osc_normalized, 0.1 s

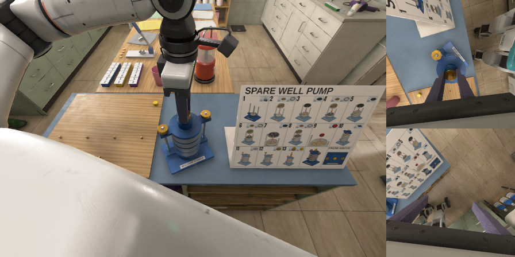R 361 -399 1201, 0 0 -100, -48 -88 0, 128. L 381 156 1052, 0 0 -100, -96 -27 0, 31. Base. Head 23 54. Camera 137 28 1364, 54 23 -81, 39 -92 0

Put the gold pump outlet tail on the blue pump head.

[0.000, 0.000, 0.000, 0.000, 0.000, 0.000, -1.00, 0.000, 0.000, -0.004, 0.000, 0.000, 0.000, 0.66, 0.000, 0.000, 0.000, 0.000, 0.000]
